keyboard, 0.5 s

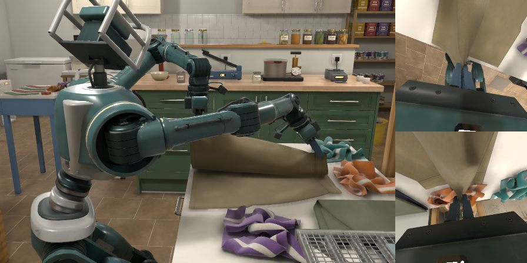R 418 418 1165, 57 82 -1, 0 1 100, 8. L 1 333 1153, -1 100 0, 10 0 -99, 3. Base. Camera 1312, 0 28 96, 100 0 0

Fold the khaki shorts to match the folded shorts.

R> x3 L> x3 B -17 -44 1.4
